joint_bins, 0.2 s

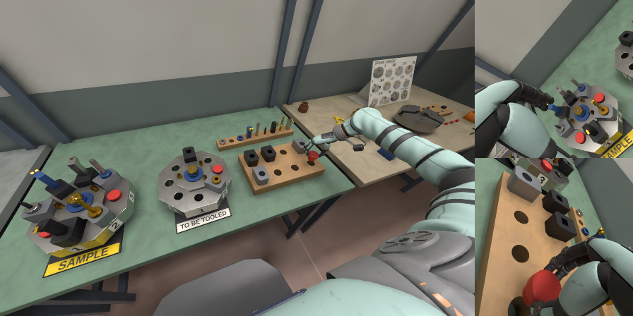R joints 16 79 -16 79 136 -78 -43, 432 -491 958, 0 0 -100, 60 80 0, 35, tips 13 15 105, 21 62 106, 5 62 105. L joints 73 140 -32 136 147 -79 55, 270 328 1276, 0 0 -100, -100 0 0, 81, tips 13 10 103, 18 -89 104, 3 -90 105. Torso joints 304. Base. Head -19 44. Camera 103 -28 1432, 63 -23 -74, -33 -95 2

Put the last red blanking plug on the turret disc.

127 138 128 161 119 143 153 62 128 128 128 128 128 128 128 128 128 128 128 128 128 128 128 128 255 128 128 128 128 128 128 128 128 128 128 128 128 128 128 128
